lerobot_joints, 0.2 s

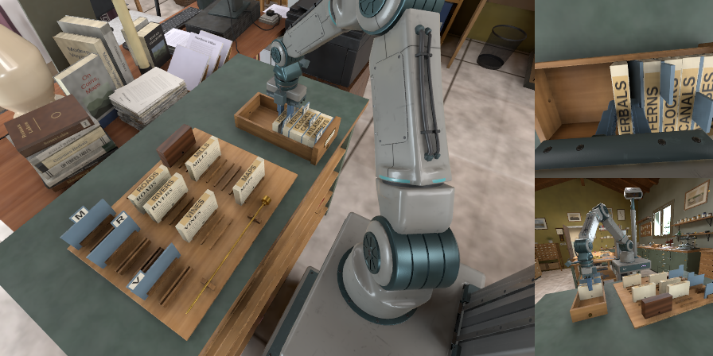R joints 57 43 22 94 -22 47 -113, 477 -364 71, 0 -1 -100, -100 4 0, 20. Torso joints 566. Base. Camera 156 260 697, 32 -50 -81, -86 -52 -2
{"j1.pos": 56.6, "j2.pos": 43.4, "j3.pos": 22.4, "j4.pos": 93.9, "j5.pos": -21.6, "j6.pos": 46.7, "j7.pos": -112.6, "grip.pos": 18, "t1.pos": 566.0, "forward.pos": 0.0, "left.pos": 0.0, "turn_left.pos": 0.0}

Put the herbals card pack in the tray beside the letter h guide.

{"j1.pos": 56.2, "j2.pos": 44.0, "j3.pos": 22.3, "j4.pos": 93.5, "j5.pos": -21.8, "j6.pos": 46.8, "j7.pos": -112.3, "grip.pos": 0, "t1.pos": 565.9, "forward.pos": 0.1, "left.pos": 0.0, "turn_left.pos": 0.0}
